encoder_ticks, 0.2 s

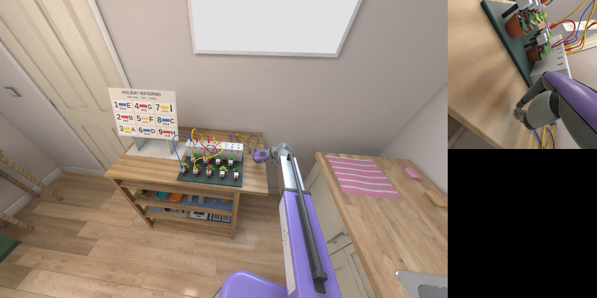R joints -7 83 189 42 -67 -113, 761 202 932, 42 8 -91, -18 98 0, 0, tips 16 41 122, 18 53 120, 6 36 83, -9 31 75, -17 31 66. Torso joints 700. Base. Head 18 43. Camera 36 198 1686, 70 23 -68, 31 -95 0
1970,2995,189,2530,1282,758,0,16,41,122,18,53,120,6,36,83,-9,31,75,-17,31,66,700,0,0,2048,2257,2533

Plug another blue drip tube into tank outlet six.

1967,3009,214,2539,1292,760,4,16,30,122,16,65,122,6,36,86,-9,31,77,-17,32,68,700,0,0,2048,2257,2533
